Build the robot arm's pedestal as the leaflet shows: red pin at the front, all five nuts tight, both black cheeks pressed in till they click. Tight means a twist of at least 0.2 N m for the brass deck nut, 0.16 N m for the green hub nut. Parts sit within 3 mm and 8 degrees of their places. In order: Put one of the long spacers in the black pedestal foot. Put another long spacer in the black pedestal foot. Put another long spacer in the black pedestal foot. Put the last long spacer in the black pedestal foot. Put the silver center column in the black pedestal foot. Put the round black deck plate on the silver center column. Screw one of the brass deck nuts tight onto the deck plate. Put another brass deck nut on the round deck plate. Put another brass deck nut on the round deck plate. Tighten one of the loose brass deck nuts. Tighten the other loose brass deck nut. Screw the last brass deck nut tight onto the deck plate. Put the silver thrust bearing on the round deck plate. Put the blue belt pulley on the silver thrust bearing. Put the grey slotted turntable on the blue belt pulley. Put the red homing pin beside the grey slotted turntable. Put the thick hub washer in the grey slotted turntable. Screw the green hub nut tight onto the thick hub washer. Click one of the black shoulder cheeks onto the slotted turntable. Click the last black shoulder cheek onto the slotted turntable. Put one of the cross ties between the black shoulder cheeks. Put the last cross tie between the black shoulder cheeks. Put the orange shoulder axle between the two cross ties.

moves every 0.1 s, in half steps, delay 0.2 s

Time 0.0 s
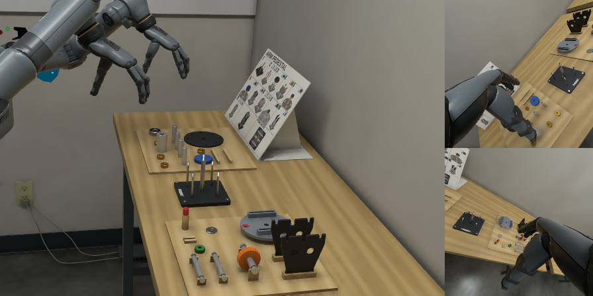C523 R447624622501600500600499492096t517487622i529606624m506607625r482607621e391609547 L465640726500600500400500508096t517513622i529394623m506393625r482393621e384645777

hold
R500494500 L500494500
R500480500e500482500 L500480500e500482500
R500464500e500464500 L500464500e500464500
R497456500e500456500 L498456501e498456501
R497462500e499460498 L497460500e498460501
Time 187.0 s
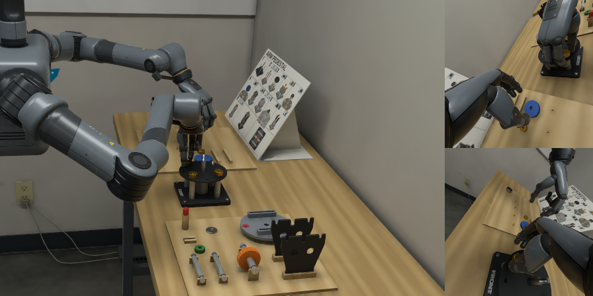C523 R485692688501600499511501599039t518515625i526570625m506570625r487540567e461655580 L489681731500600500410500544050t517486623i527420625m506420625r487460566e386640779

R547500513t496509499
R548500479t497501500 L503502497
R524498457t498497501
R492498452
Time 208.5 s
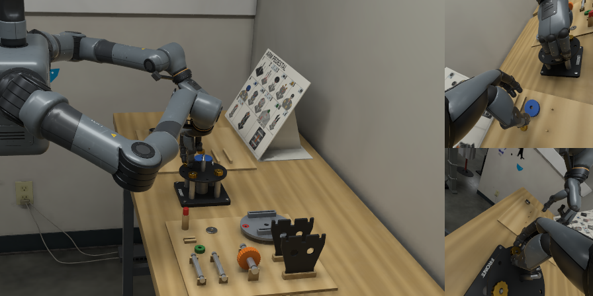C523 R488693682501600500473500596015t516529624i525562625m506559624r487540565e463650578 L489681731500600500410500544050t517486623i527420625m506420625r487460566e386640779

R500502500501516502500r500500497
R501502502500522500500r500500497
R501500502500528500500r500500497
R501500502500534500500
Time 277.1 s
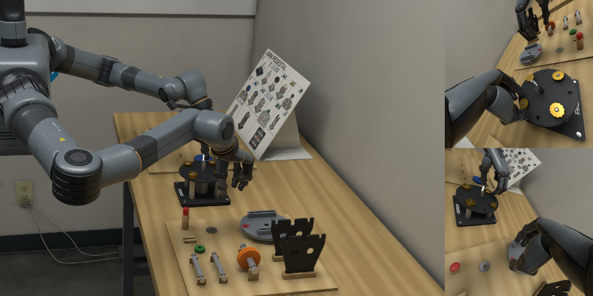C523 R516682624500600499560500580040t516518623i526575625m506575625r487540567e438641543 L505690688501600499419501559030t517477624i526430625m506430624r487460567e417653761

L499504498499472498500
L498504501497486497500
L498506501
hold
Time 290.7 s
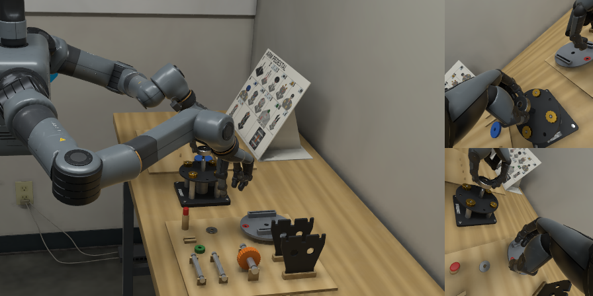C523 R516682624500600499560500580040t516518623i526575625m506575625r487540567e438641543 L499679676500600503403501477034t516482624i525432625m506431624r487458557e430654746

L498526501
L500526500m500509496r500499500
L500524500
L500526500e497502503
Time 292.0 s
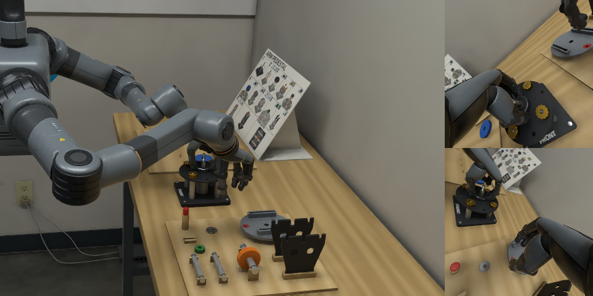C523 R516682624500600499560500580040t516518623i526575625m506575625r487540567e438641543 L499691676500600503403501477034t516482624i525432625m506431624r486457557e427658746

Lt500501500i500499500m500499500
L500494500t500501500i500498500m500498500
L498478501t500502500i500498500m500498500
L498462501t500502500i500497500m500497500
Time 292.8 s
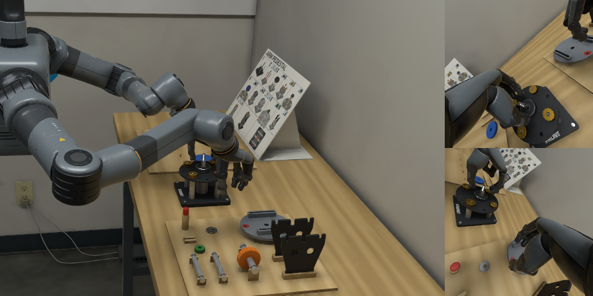C523 R516682624500600499560500580040t516518623i526575625m506575625r487540567e438641543 L499681678501600503402501479052t516490624i526421625m506421624r487458560e428655748

L498512548498526501500t500503500r500501505
L497518557498532501500i500498500r500501504e449490557
L496522562500536500500e443486559
L496522565500538500500e439486555
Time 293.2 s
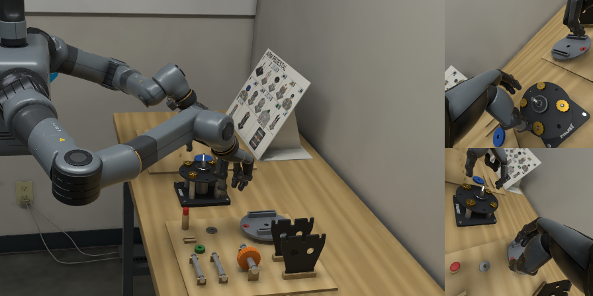C523 R516682624500600499560500580040t516518623i526575625m506575625r487540567e438641543 L499682687500600503400500498071t517498624i527410625m506410624r487459566e420653758

L496524565498538501500e441484548
L498522564497536500500
L497524567497536500500
L497522567498538501500
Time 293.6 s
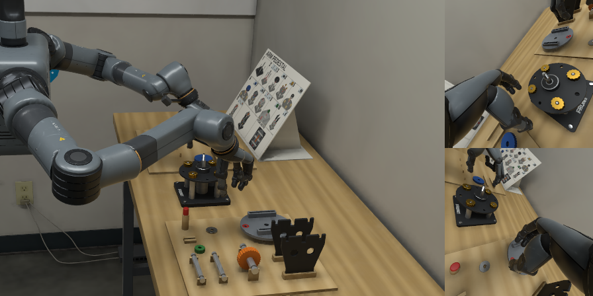C523 R516682624500600499560500580040t516518623i526575625m506575625r487540567e438641543 L498687701501600502403500526071t517497624i528410625m506410624r487459566e408649768

L499522565500538500500
L498524564500538500500
L496524565498538501500
L499522565498536501500
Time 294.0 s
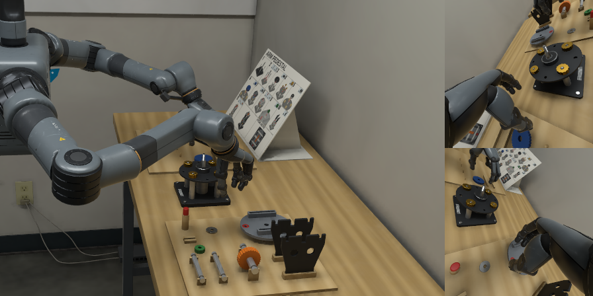C523 R516682624500600499560500580040t516518623i526575625m506575625r487540567e438641543 L498692715501600501415500553071t517497624i528410625m506410624r487459566e400644774

L498520558500534500500
L496518549500530500500
L497522538501522502500
L499528527501516502500
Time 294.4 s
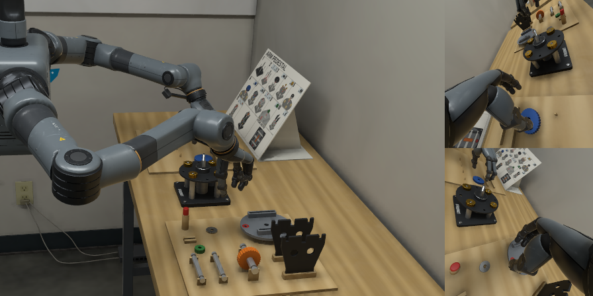C523 R516682624500600499560500580040t516518623i526575625m506575625r487540567e438641543 L498696728501600500431501572071t517497624i528410625m506410624r487459566e398642776

L500530516500510500500
L499528508
L498518504500502500500
hold
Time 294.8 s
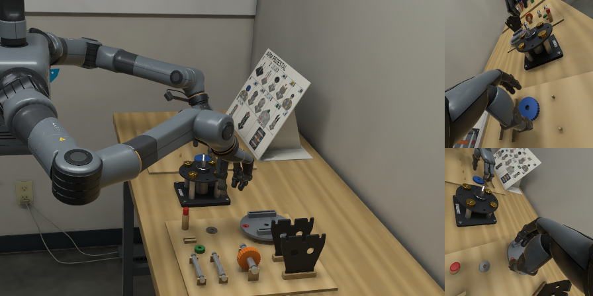C523 R516682624500600499560500580040t516518623i526575625m506575625r487540567e438641543 L498701731501600500437501577071t517497624i528410625m506410624r487459566e399644775

hold
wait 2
L500510497501500502500t500496500i500504500m500505501
L500522497500500503500
L497528497t500496500i500504500m500505500
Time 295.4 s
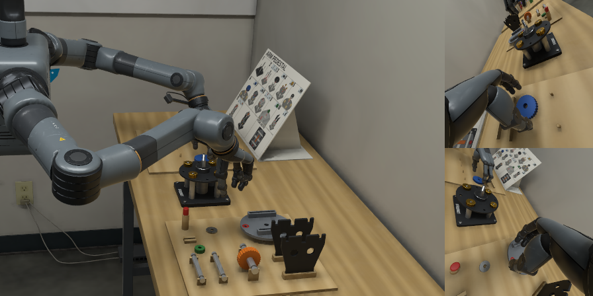C523 R516682624500600499560500580040t516518623i526575625m506575625r487540567e438641543 L498703732501600500437501578071t517497624i528410625m506410624r487459566e399645774

L499524498t500496500i500504500m500505500
L499514498t500496500i500504500m500505500
Lt500496500i500504500m500505500
Lt500496500i500505500m500505500
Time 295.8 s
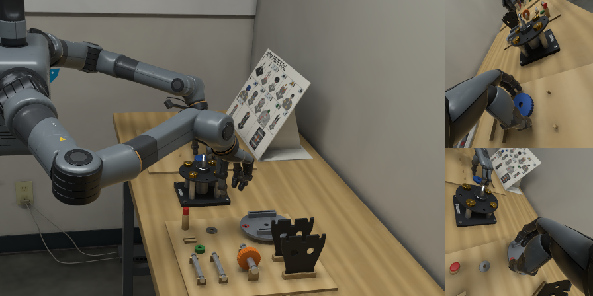C523 R516682624500600499560500580040t516518623i526575625m506575625r487540567e438641543 L498708731499600500437500578061t517493624i527415625m506416625r487459566e399647774

Lt500496500i500505500m500505500
Lt500501500i500505500m500501500
Li500505500
Li499505500
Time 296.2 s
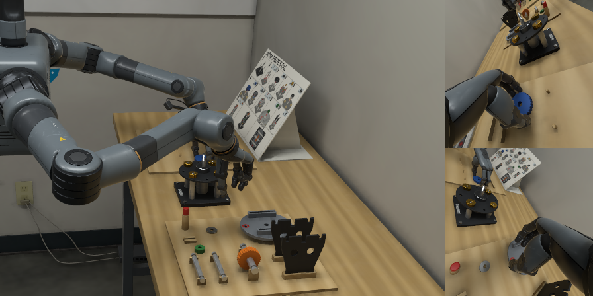C523 R516682624500600499560500580040t516518623i526575625m506575625r487540567e438641543 L498709731500600500437500578053t517490624i527421625m506420625r487459566e399647774

Li500501500m500501500
Lt500492499i500502499m500504499
Lt501486499i500504499m500506498r500500497
Lt501482498i499507499m500508498
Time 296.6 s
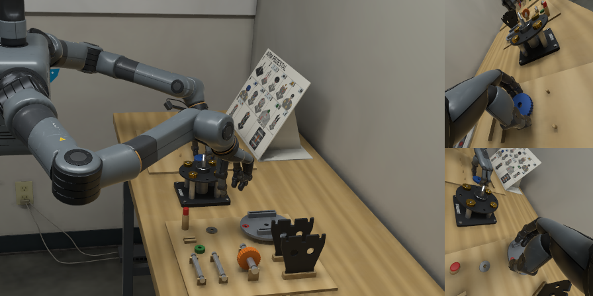C523 R516682624500600499560500580040t516518623i526575625m506575625r487540567e438641543 L498709731500600500437500578053t517492624i526423625m506421625r487459566e399647774

hold
Lt501483498i499509499m500509498r500500497
hold
Lr500500497
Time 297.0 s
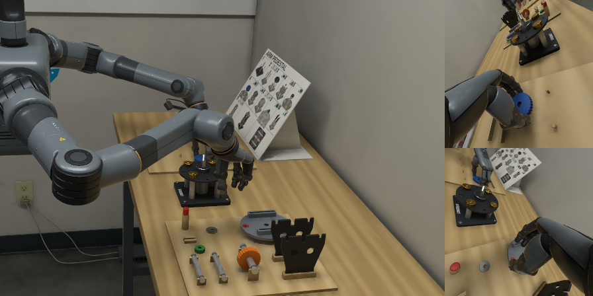C523 R516682624500600499560500580040t516518623i526575625m506575625r487540567e438641543 L498709731500600500437500578049t517488623i526423625m506422624r487459563e399647774

Lr500500497
hold
L500498500r500499497
L502486499
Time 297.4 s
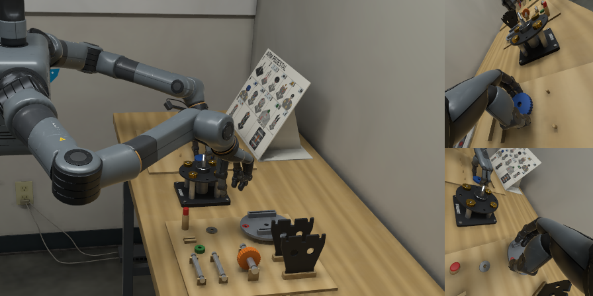C523 R516682624500600499560500580040t516518623i526575625m506575625r487540567e438641543 L498709731500600500437500578049t517489623i526424625m506422624r487459560e399647774

L500470497500498500500
L500462490500494500500r500499499
L500462482501488502500
L500466469501482502500
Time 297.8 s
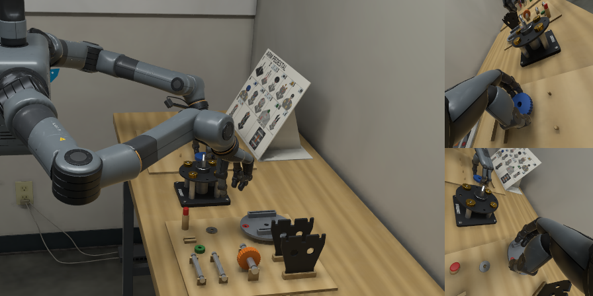C523 R516682624500600499560500580040t516518623i526575625m506575625r487540567e438641543 L498705731500600500436500577049t517489623i526424625m506422624r487458557e399645774

L503468459500476500500e501484504
L502468449499470498500
L502464442499466498500
L501462438500464500500
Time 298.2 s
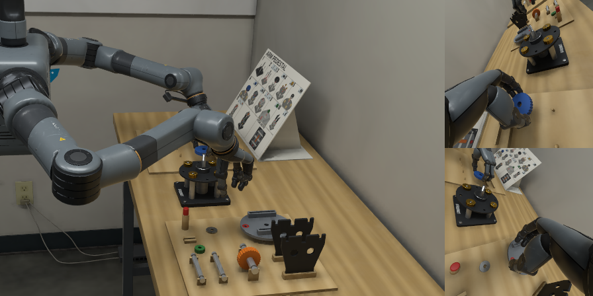C523 R516683624500600499560500580040t516518623i526575625m506575625r487540567e438641543 L498697723499600500425499566049t517489623i526424625m506422624r486458557e399642775

L501460438500464500500
L502460439500464500500
L504460438500464500500
L502462439500462500500
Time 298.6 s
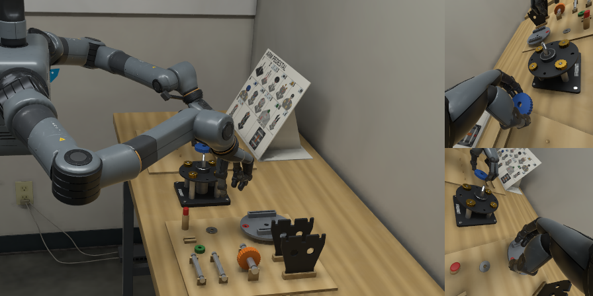C523 R516682624500600499560500580040t516518623i526575625m506575625r487540567e438641543 L498689710499600500410499544049t517489623i526424625m506422624r486458557e403644773

L501462438499462498500
L501462438500464500500
L504462438500464500500
L504462438500464500500
